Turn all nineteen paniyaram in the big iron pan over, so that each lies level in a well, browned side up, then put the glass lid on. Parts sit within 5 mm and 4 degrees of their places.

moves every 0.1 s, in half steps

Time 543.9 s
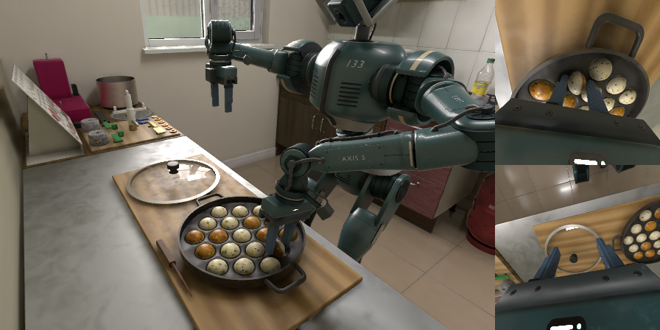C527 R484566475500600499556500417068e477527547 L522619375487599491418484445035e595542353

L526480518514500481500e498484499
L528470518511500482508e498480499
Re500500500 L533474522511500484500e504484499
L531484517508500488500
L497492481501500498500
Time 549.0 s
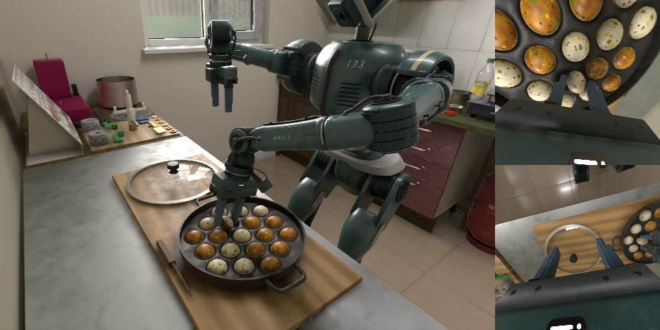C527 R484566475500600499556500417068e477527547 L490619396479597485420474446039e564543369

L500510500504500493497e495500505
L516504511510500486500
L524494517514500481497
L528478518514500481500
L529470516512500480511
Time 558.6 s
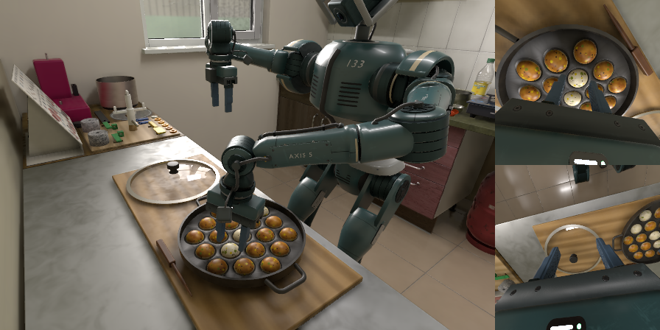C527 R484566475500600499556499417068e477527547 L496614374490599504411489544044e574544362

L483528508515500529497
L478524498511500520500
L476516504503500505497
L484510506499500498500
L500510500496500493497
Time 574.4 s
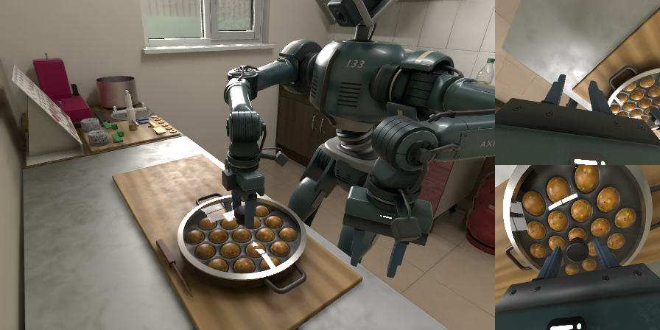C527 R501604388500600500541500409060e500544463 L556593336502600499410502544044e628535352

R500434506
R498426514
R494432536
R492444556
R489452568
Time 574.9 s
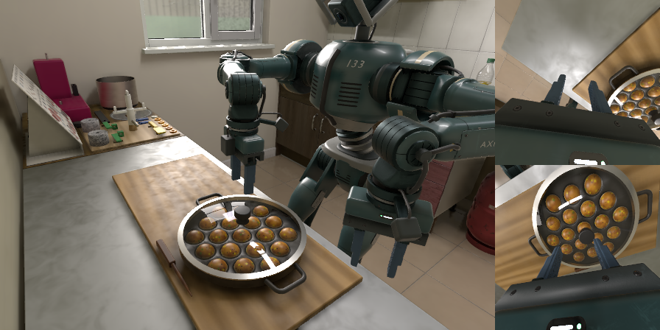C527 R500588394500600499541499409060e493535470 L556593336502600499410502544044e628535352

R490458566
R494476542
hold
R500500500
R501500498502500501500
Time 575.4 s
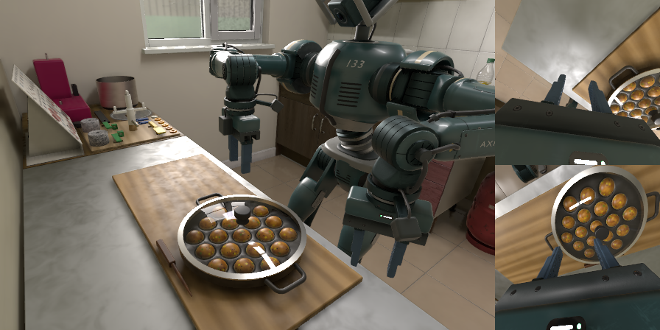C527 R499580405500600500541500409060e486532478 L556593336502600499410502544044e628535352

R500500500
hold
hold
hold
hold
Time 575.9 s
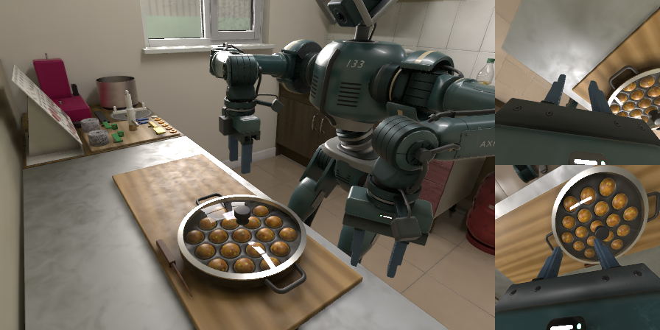C527 R499580405500600500541500409060e486532478 L556593336502600499410502544044e628535352

hold
hold
hold
hold
hold
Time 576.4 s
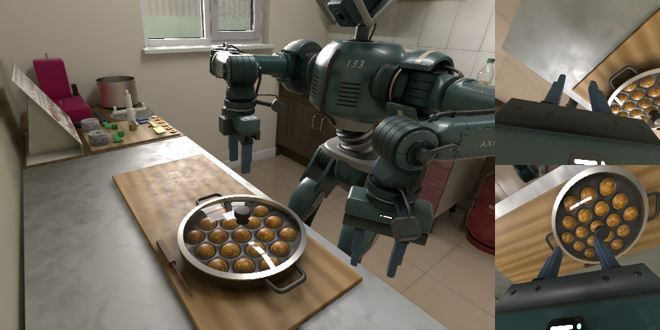C527 R499580405500600500541500409060e486532478 L556593336502600499410502544044e628535352

done
